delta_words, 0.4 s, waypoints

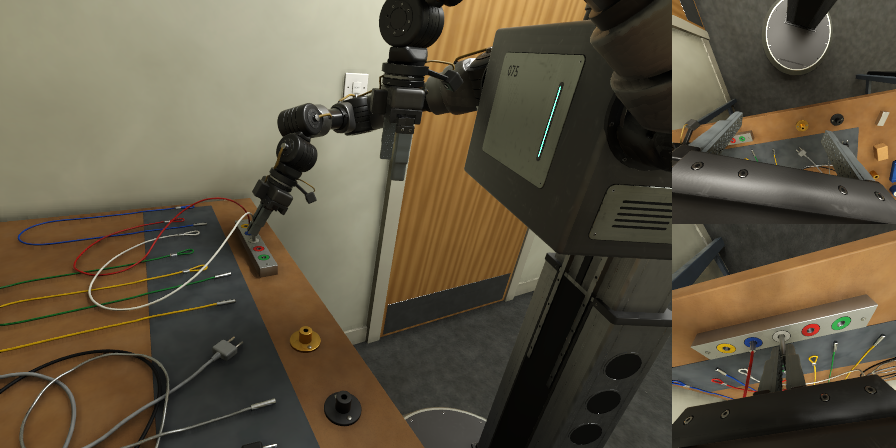R -167 411 806, -45 86 -23, 44 0 -90, 7. L 107 168 612, 0 100 0, 3 0 -100, 110. Base. Camera 1268, 3 43 90, 100 -8 0

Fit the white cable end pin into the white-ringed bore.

R down 11 tipaway 0 close 7 L right 0 B500500499
